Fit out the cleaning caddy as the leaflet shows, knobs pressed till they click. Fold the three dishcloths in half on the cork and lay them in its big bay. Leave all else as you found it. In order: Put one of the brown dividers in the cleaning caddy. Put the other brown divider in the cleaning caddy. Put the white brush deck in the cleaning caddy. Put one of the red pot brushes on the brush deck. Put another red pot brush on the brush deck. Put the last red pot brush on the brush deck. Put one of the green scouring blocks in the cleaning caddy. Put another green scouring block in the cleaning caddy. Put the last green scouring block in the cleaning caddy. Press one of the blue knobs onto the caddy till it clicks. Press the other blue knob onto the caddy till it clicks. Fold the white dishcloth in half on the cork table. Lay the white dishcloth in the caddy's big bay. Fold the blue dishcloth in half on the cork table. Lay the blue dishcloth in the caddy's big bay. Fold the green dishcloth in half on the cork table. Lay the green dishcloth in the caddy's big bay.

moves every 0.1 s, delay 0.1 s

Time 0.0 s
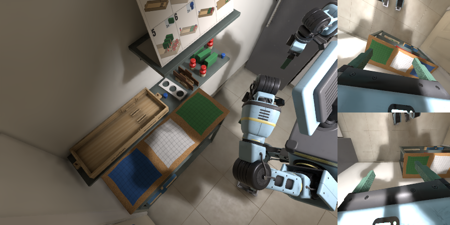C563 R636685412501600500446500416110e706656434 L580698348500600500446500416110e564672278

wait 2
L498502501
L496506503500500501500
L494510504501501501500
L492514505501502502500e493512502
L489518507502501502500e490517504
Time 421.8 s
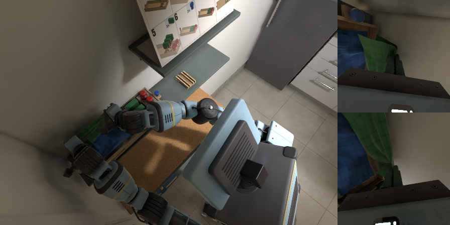C563 R422685343428555543461417540002e530683343 L392685314435556552460417539002e476703249

hold
hold
hold
hold
hold
hold
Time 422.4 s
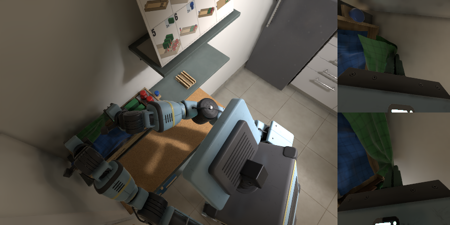C563 R422685343428555543461417540002e530683343 L392685314435556552460417539002e476703249

hold
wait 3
R502501499 L502501499
R503502497499500499500 L503502498499499500500
R504503497 L504503497498499499500
R503503497499500499500 L504503497
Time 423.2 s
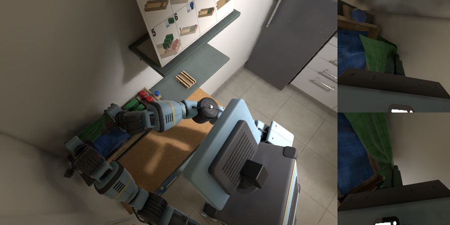C563 R423686343429555543460418540002e530682344 L393686313434556551460417540002e475705249

R502504499499500499500 L502504498
R500506499 L500506500
R500507501499500499500 L499507500499501499500
R500507501 L499507500
R500507501 L500506501499500499500
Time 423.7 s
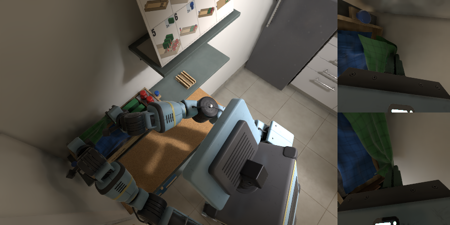C563 R423688342429557542459419542002e530683345 L393688312436558550459419541002e475708249

R499507500 L500507501
hold
R500502500
hold
hold
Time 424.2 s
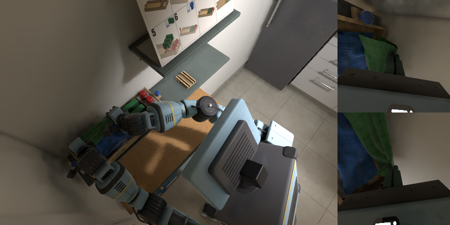C563 R423691342429557542459419542002e530684346 L393690313436559550459419542002e475709249

hold
hold
hold
hold
hold
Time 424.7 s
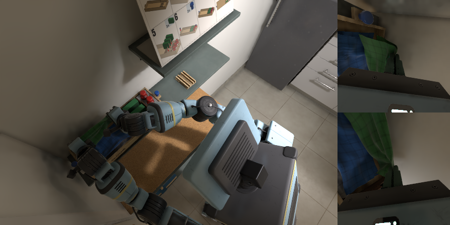C563 R423691342429557542459419542002e530684347 L393690313436559550459419542002e475709249

hold
hold
hold
hold
R498500501 L498501502
